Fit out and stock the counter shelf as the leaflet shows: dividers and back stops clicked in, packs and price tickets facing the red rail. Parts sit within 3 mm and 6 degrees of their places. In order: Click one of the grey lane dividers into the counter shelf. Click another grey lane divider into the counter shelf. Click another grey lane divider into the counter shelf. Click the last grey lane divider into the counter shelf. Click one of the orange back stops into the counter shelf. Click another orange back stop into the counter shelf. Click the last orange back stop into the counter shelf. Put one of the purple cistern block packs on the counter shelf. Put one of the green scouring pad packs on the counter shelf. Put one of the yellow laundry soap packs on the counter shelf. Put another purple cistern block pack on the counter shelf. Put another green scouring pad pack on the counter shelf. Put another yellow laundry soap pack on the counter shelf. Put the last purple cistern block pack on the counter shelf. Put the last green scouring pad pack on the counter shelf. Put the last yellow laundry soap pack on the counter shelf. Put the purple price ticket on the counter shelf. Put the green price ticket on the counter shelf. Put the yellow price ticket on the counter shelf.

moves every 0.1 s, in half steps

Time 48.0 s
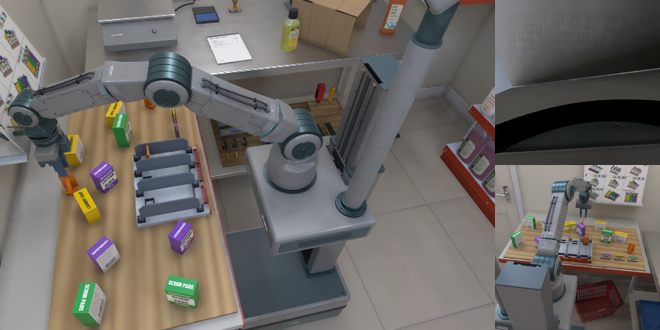C550 R381706417501600500482500598024e464622415

R502500501
hold
hold
R504516501500502500500
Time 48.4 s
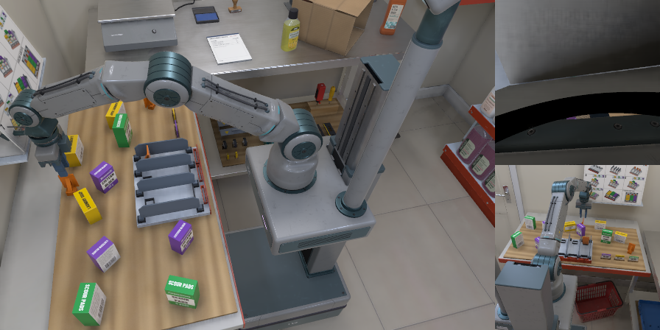C550 R381706417501600500482500598024e465622415

R505532504500504500500
R503540503500504500500
R502536501
R500520500
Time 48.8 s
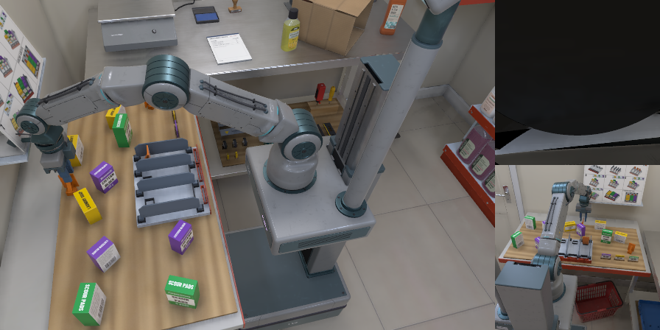C550 R382714418501600500484500599024e464623415

R500508500500500500476
R500500500
hold
hold
R500496500
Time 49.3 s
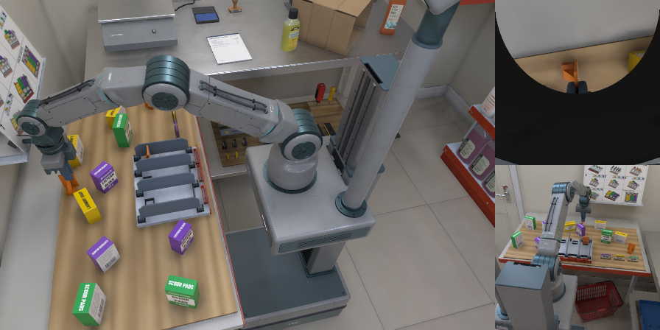C550 R382714418501600500484500599003e463624415

R500480500
R502456501500502500500
R506424500500512500500
R515402501500522500500e531460490
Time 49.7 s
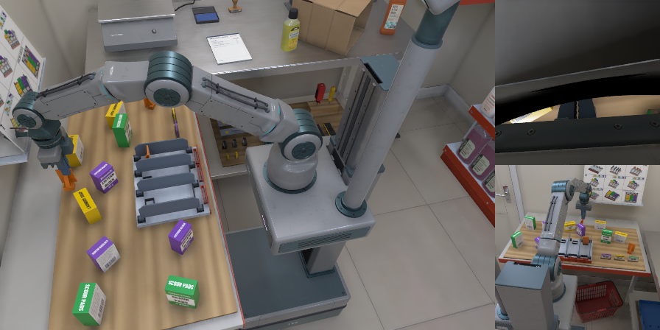C550 R382706418501600500487500599003e466620415

R542404503500540500500
R570422502500554500500
R590444505500564500500
R598462506500568500500
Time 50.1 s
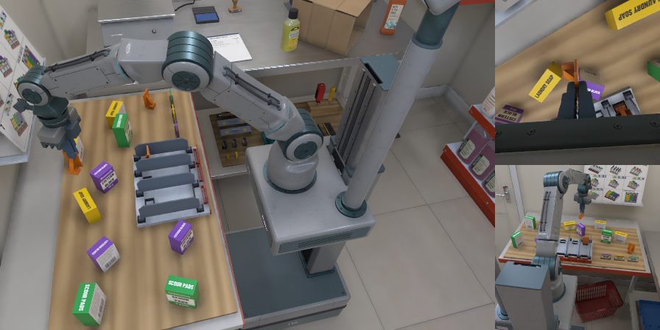C550 R395689418500600500522500597003e479606412

R600478505501568498500
R600488505499568497500
R600498507499568497500
R602508508500568500500
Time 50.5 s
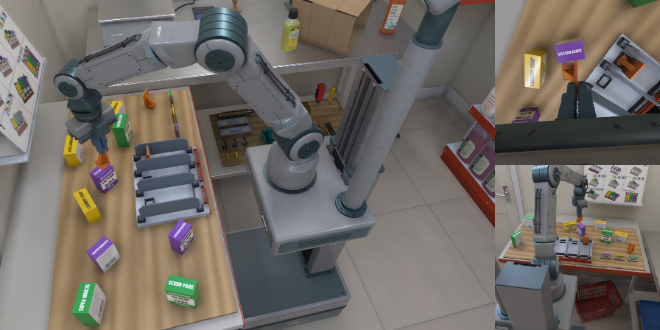C550 R415686419500600500566500575003e496593410

R602520506500568500500
R599534504501566498500
R581554505501560498500
R561568503501550498500
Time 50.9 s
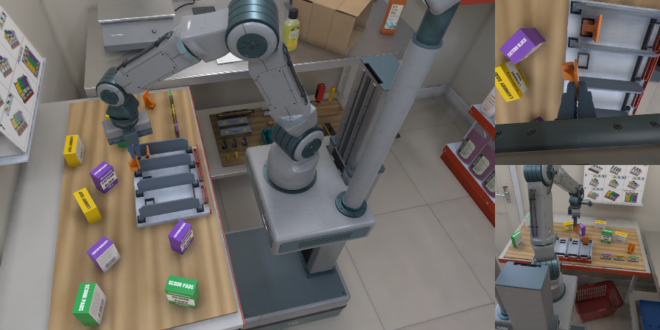C550 R435693420500600500593500537003e508587410

R533564502500532500500
R512550502500514500500
R502526501
R500510500
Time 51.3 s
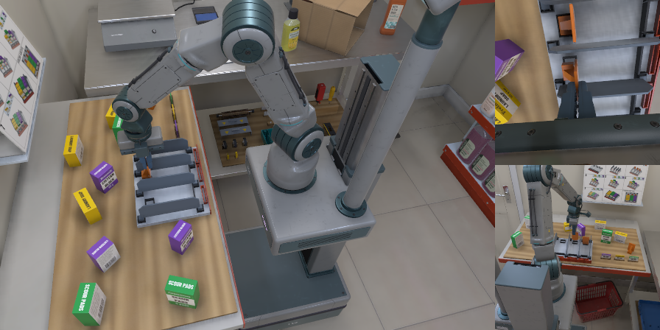C550 R440704421501600500597499523003e506588408

hold
hold
R500512500
R502524501
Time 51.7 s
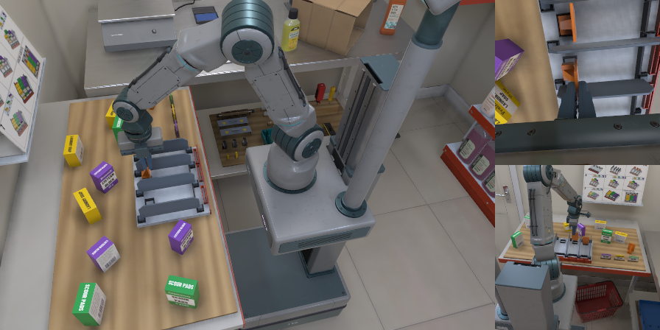C550 R440704421500600500597500523003e505589408

R502528501
R502524501
R500524500
R499524502
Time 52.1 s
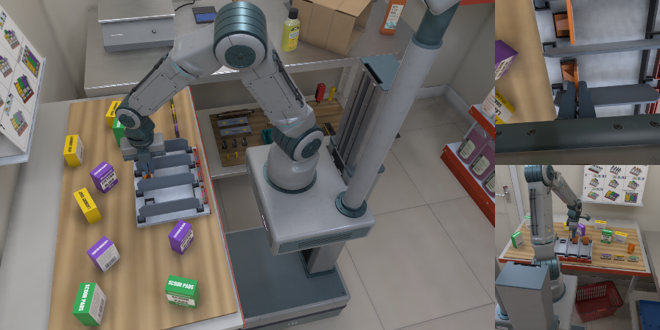C550 R440710421500600500597500523003e502590407

R500520500
hold
R500506500
R500498500
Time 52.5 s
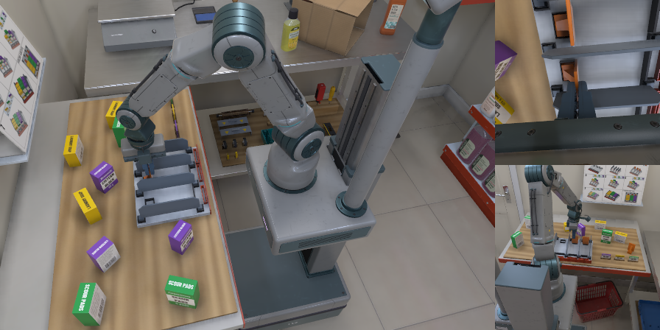C550 R440710421500600500597500523003e502591407

R500496500
hold
hold
R500500500
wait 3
R500500500500500500513
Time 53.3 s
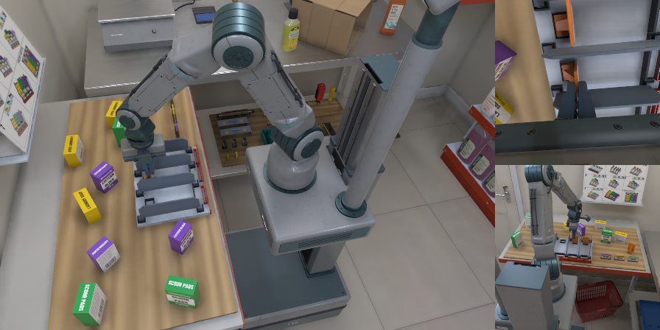C550 R440710421501600500597499523003e502591407

hold
hold
hold
R500492500500498500500
R499470502500496500500
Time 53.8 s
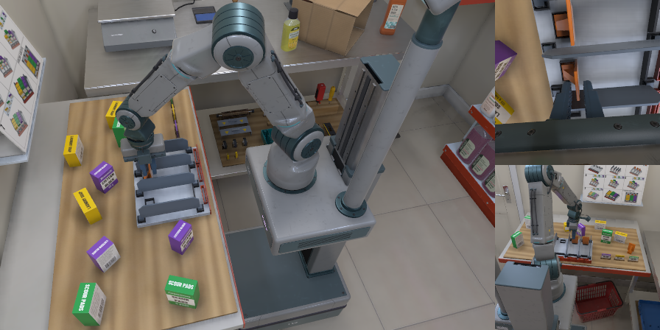C550 R440710421501600500597499524016e502590407

R497452514500486500500
R490446543500464500500
R484454573500444500508
R482466589500434500500
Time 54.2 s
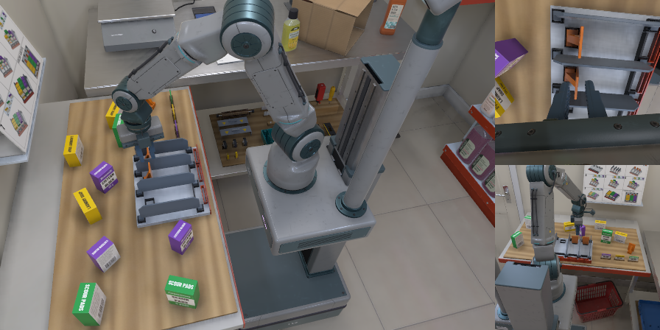C550 R438700429500600500589500546024e506587413

R482478594500430500500
R481486591502426501500
R482490589502424501500
R483492587501424498500
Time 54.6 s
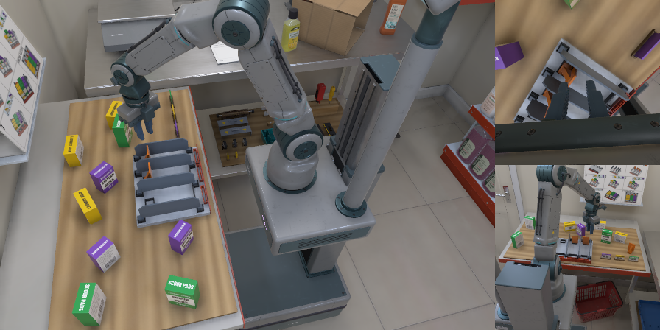C550 R435696448500600500554500584024e502588422

R483496586501426498500
R481500585500426500500
R482500583500424500500
R484500584500424500500
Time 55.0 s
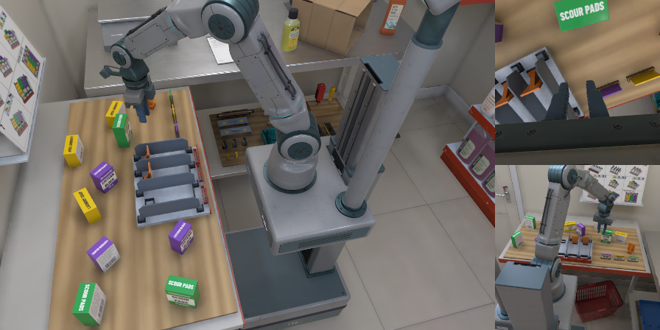C550 R431696465501600500503500600024e497591432

R481502585502424501500
R481504585502424501500
R483506586500424500500
R483508586500424500500
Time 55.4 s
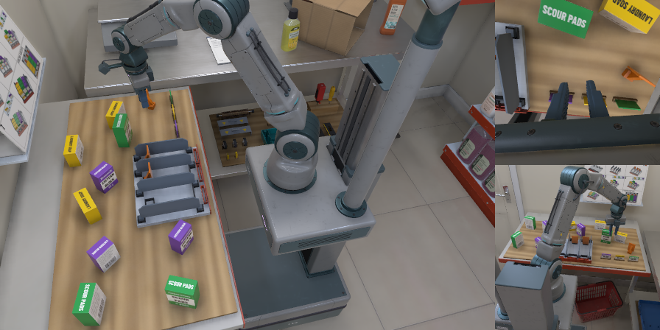C550 R427697483501600500451500587024e492595443

R483510587500426500500
R481512591500426500500
R481516591500428500500
R482524589499434502500e476544559
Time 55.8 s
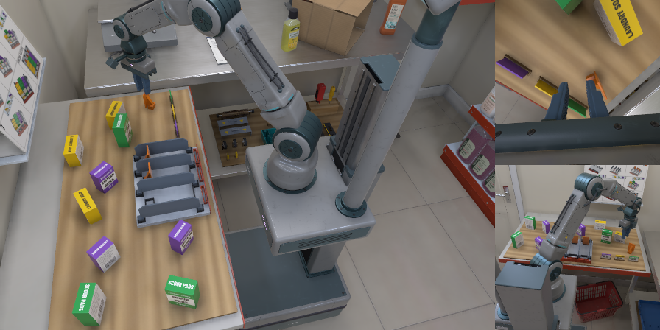C550 R423699501501600500413501550024e487602456

R486528578499444502500e479542552
R489530553502458501500e485534541
R495524530502474501500e493520525
R498514510502488501500
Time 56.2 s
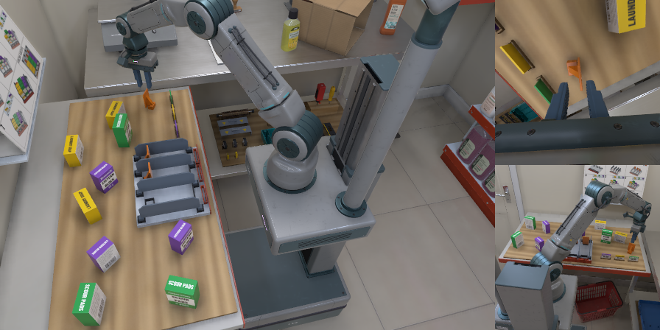C550 R421705513501600500402501521024e484610465

hold
R500500500500500500500
R500500500
hold
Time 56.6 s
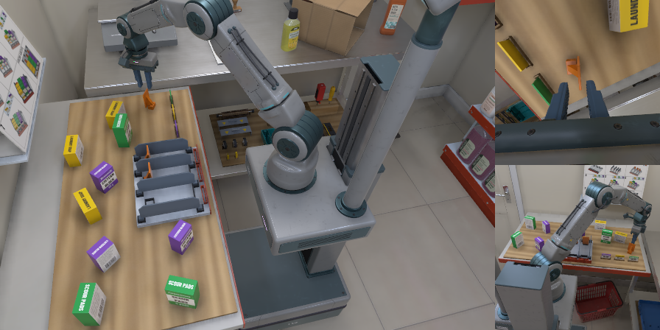C550 R421705514501600500402501519024e483610465

R499506497
R496522494
R494536493499502502500
R495542496
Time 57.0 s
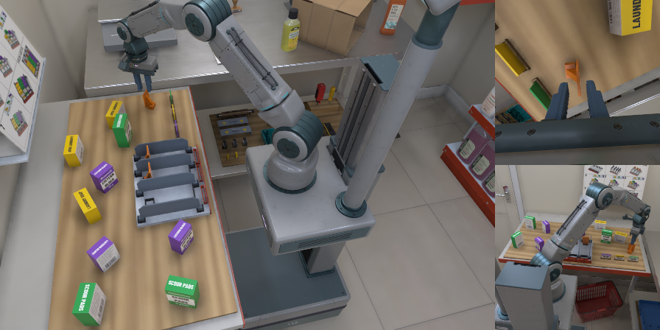C550 R420709513501600500402501520024e482611465

R500532500
R502518501
R500506500500500500476
R500500500
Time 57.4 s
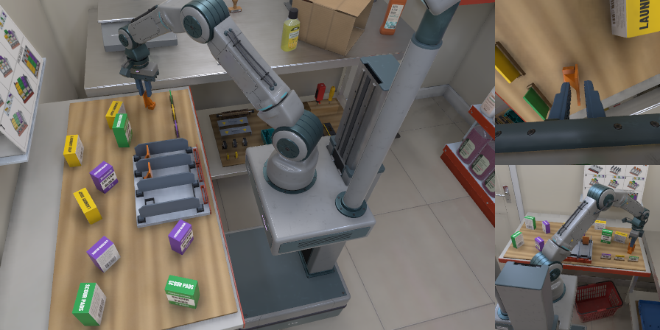C550 R420714513500600500402500520003e481613466

hold
hold
R501492498
R501474496500504500500
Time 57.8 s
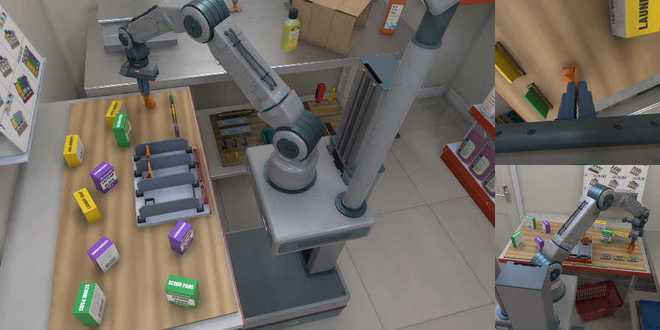C550 R420713513500600500402500520003e481613466

R503450486500512500500
R508430462500526500500
R513422435500540500500
R517426414498550499500
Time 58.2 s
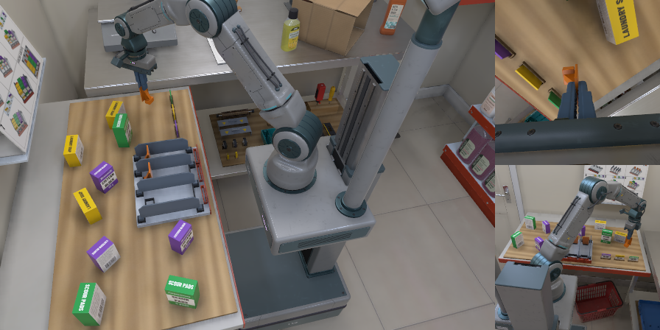C550 R422699503500600500409500541003e486605459

R520436405499558497500
R521448403499562497500
R522458401500564500500
R522464401498566499500
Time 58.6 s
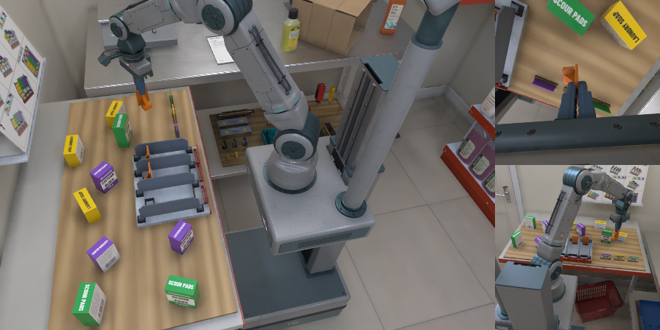C550 R426689483500600500436500577003e494594445

R521466403498568499500
R519470403499568497500
R521474403499568497500
R520478405498570499500
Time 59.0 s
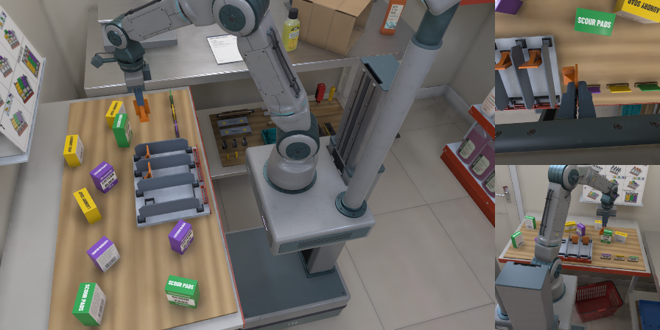C550 R431683463501600500479500598003e503588434

R520480405500570500500
R520482405500570500500
R521484403498570499500
R521486403498570499500
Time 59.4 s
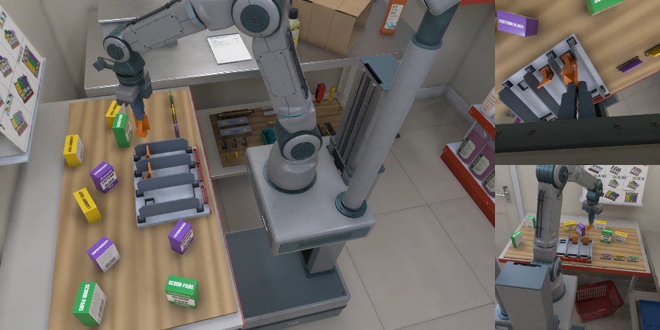C550 R435679443500600500529500596003e512584426

R522488401499570497500
R522494401499568497500
R520500399500568500500
R521508397500568500500
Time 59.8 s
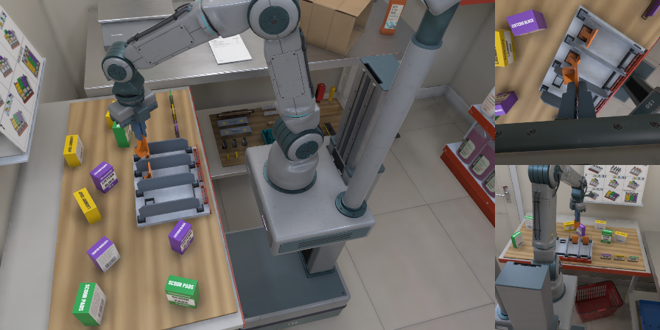C550 R439678423500600500571499570003e518582422

R521522397498564499500
R521548403498560499500
R517572419500554500500
R512592445500544500500
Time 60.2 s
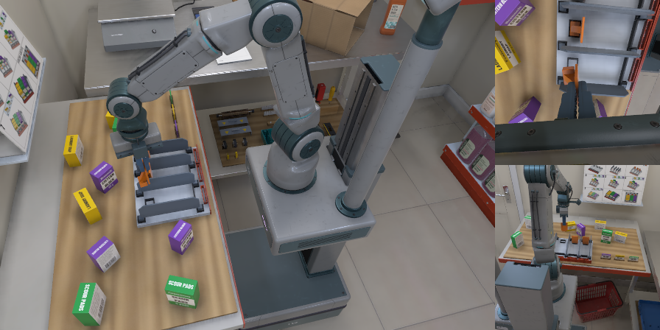C550 R443689404501600500593499536003e517583416

R507592470498532499500
R502574490497520501500
R501548498499512502500
R500522500
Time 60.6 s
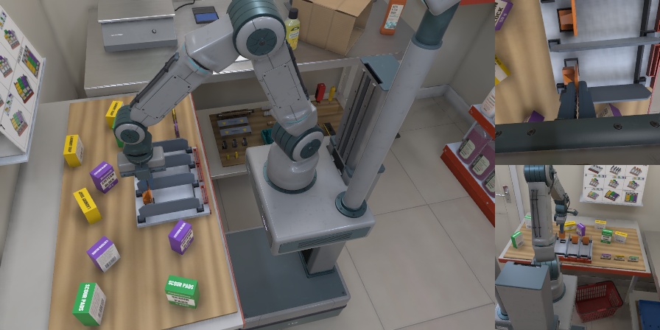C550 R444703402501600500597500523003e510586411

hold
hold
hold
R503512503
R505526504
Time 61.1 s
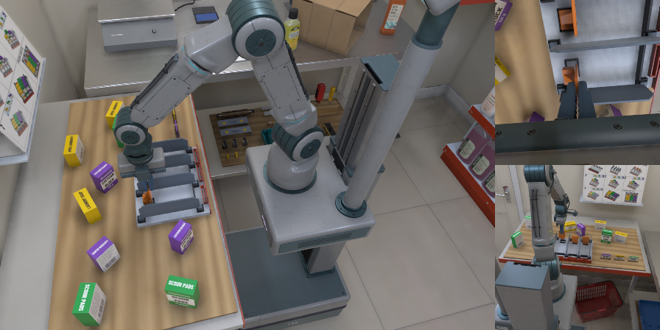C550 R444704402500600500597500523003e509587411

R505530504
R501526503
R502524501502500501500
R500524500
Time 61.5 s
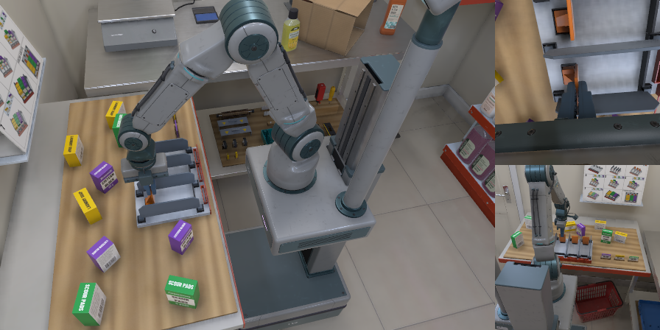C550 R445710403500600500597500523003e506588409

R500518500
R498514499
R498506499
R500496500
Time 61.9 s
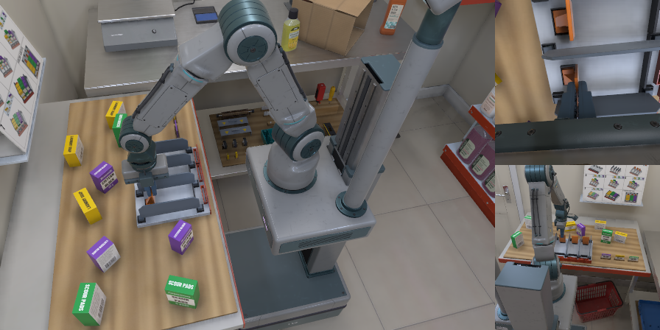C550 R445711403500600500597500523003e505589409

R500494500
hold
hold
R502500501
hold
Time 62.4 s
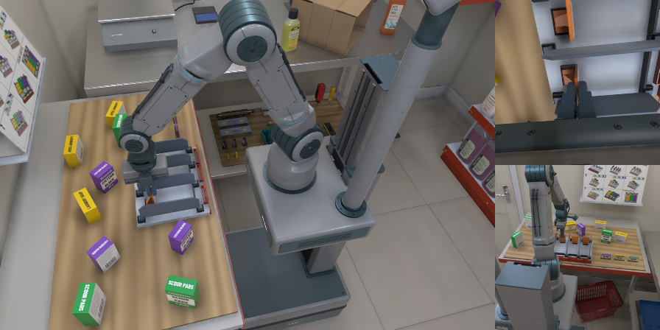C550 R445711403500600500597500523003e506589409

hold
hold
R500500500500500500513
hold
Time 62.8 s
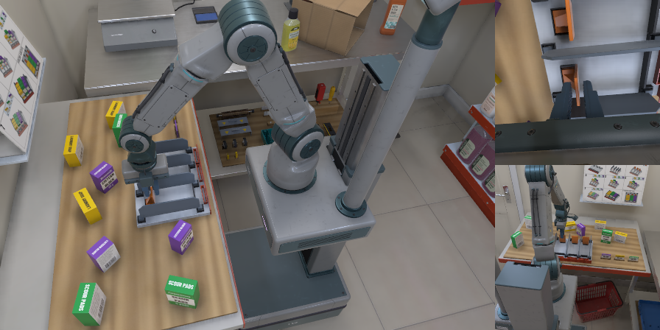C550 R445710403500600500597500523016e506589409

R500500500
hold
R500492500
R498472499500498500500
R487456506500490500500
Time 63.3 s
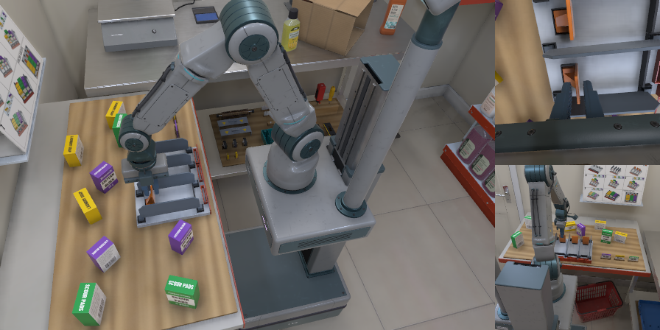C550 R445708402500600500597500524016e507588410

R461452520500476500500
R433462533501464498540
R412476542501454498540
R404488548500446500540
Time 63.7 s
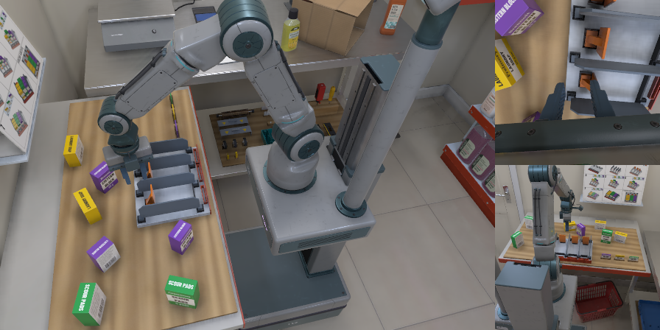C550 R433700408501600501589499546049e503589412

R403496549500444500527
R405504548500446500500
R410510541500450500500
R425514536499460502500
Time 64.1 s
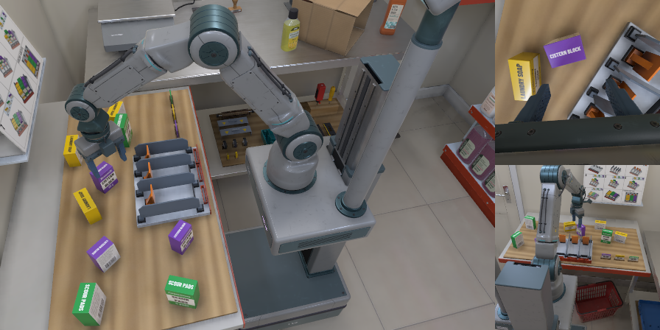C550 R413701418501600500565499576076e488597416

R448518526499472502500
R471516515500484500500
R487508506
hold
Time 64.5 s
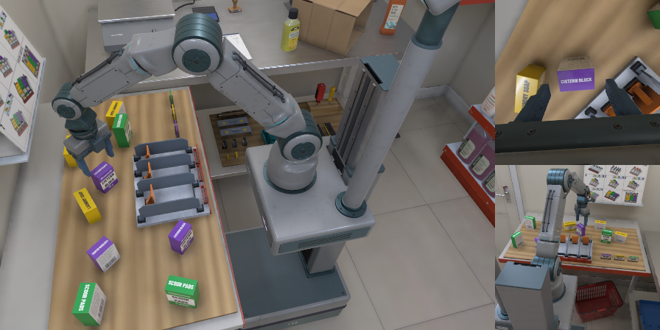C550 R405704421502600500554499584076e481602419

R500500500
R500500500
R500506500
R498520499499500502500
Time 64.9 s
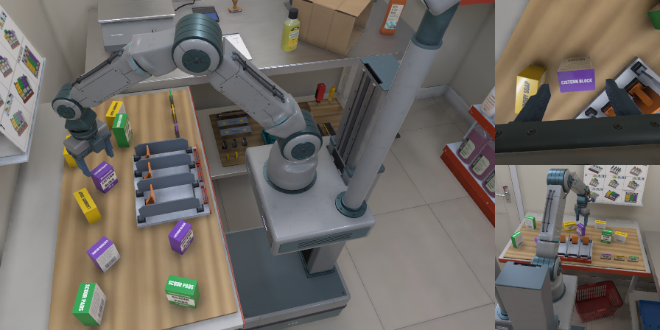C550 R405704421501600500554499584076e481602419

R499532497
R499536497
R500530500
hold
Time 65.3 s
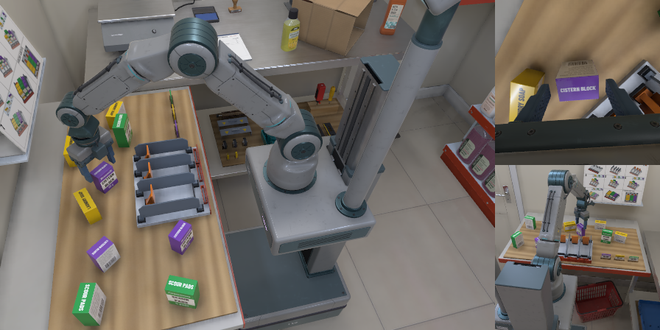C550 R405711421500600500554500584076e479605418

R502504501500500500470
hold
hold
hold
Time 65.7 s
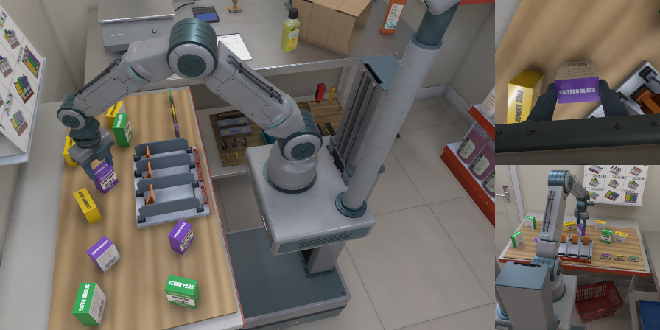C550 R405711421501600500554500584055e479605418

R500490500500498500500
R499472502500494500500
R509448505500486500500
R527422514500474500500
